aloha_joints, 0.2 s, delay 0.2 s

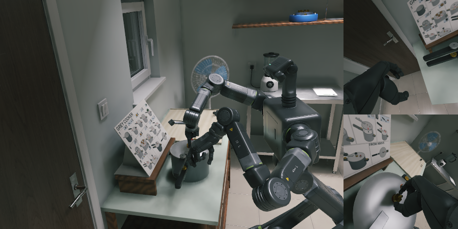R joints 119 11 -118 85 103 -106 156, 486 -121 186, 0 0 -100, -4 -100 0, 14, tips 17 27 124, 16 68 125, 7 45 63, -10 43 56, -22 42 51. L joints 78 49 -34 117 64 -113 47, 459 261 304, 0 0 -100, -100 -2 0, 44, tips 15 -17 124, 24 -76 125, 6 -77 126, -10 -41 66, -21 -39 60. Torso joints 259. Base. Camera 545 1217 911, 2 -93 -38, -100 1 -7
[1.360, 0.857, -0.601, 2.035, 1.115, -1.967, 0.818, 0.46, 0.015, -0.017, 0.124, 0.024, -0.076, 0.125, 0.006, -0.077, 0.126, -0.010, -0.041, 0.066, -0.021, -0.039, 0.060, 2.080, 0.197, -2.052, 1.491, 1.795, -1.846, 2.721, 0.15, 0.017, 0.027, 0.124, 0.016, 0.068, 0.125, 0.007, 0.045, 0.063, -0.010, 0.043, 0.056, -0.022, 0.042, 0.051, 0.259, 0.000, 0.000, 0.000]

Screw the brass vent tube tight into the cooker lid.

[1.360, 0.858, -0.601, 2.034, 1.115, -1.967, 0.818, 0.46, 0.015, -0.018, 0.124, 0.024, -0.076, 0.125, 0.006, -0.076, 0.126, -0.010, -0.041, 0.066, -0.022, -0.039, 0.060, 2.080, 0.196, -2.053, 1.489, 1.795, -1.847, 2.718, 0.21, 0.016, 0.022, 0.124, 0.015, 0.070, 0.125, 0.006, 0.044, 0.072, -0.010, 0.041, 0.063, -0.022, 0.039, 0.057, 0.259, 0.000, 0.000, 0.000]
